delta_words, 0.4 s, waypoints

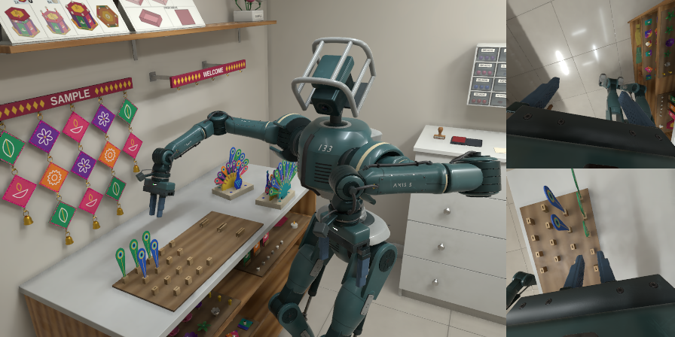R -379 688 1309, -17 94 -31, -87 0 49, 24. L 182 552 763, 0 100 0, -51 0 86, 110. Base. Camera 1632, -1 37 93, 100 3 0

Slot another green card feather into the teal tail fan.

R left 22 down 14 near 53 tipaway 0 L right 0 B500500500
